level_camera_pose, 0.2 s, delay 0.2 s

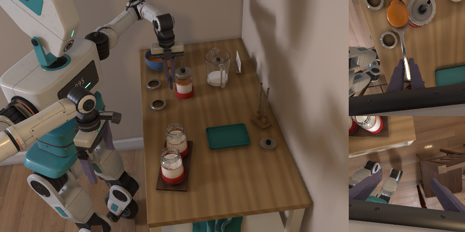R -299 901 788, 0 100 0, -25 0 -97, 128. L -93 977 1302, 1 100 -5, 100 0 5, 14. Base. Camera 1163, -5 67 74, 100 8 0
R425725447500600500475500403128 L477744576501600495600500505014 B500500500

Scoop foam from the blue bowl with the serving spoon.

L476744550501600494600499495000
